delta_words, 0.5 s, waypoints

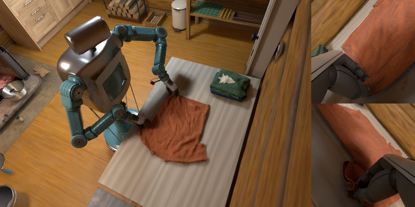R -233 1207 628, 0 100 0, 98 0 -19, 3, tips 15 35 125, 21 51 126, 4 55 126. L -17 1207 867, 1 100 -1, -84 1 55, 5, tips 15 -36 125, 21 -55 126, 4 -57 125. Base. Camera 1223, -9 83 55, 99 11 0

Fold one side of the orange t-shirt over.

R right 5 down 2 near 2 tipaway 0 close 3t502519495i498488495m500492497 L right 4 down 3 near 2 tipaway 0 close 5t501498499i500507499m500510500 B500500500
